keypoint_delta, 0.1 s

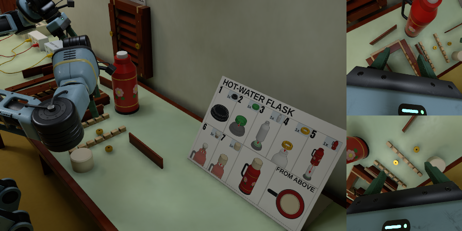R -259 567 946, 10 99 13, 12 12 -99, 98. L -385 475 1242, 51 86 0, 1 0 -100, 70. Base. Camera 740, 0 54 84, 100 0 0

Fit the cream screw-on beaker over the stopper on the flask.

R488522460504512481463496479 L500500500 B500500500
